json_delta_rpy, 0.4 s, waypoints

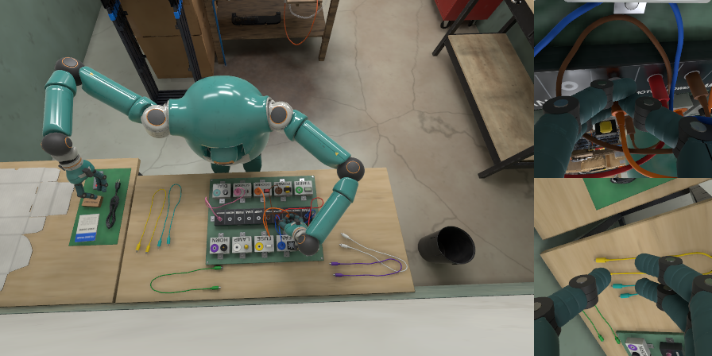R 310 -467 1055, 33 0 -94, -90 31 -32, 19, tips 0 -19 146, 12 18 147, -12 18 147. L 402 254 887, -57 -20 -80, 7 -98 20, 0, tips 0 5 143, 12 2 144, -12 -15 147. Base. Camera 643 164 1951, -38 1 -93, 4 100 -1

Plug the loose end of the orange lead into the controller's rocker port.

{"right": {"position": {"x": 0.0, "y": -0.1, "z": 0.2}, "thumb": {"thumb_x": 0.0, "thumb_y": 0.1, "thumb_z": 0.0}, "index": {"index_x": 0.0, "index_y": 0.1, "index_z": 0.1}, "middle": {"middle_x": 0.0, "middle_y": -0.2, "middle_z": 0.0}}, "left": {"position": {"x": -0.1, "y": -0.5, "z": -18.4}, "rotation": {"roll": 0.3, "pitch": -0.7, "yaw": 0.0}, "thumb": {"thumb_x": 0.0, "thumb_y": -25.5, "thumb_z": -16.7}, "index": {"index_x": 0.0, "index_y": 19.3, "index_z": -12.5}, "middle": {"middle_x": 0.0, "middle_y": 25.9, "middle_z": -12.9}}}
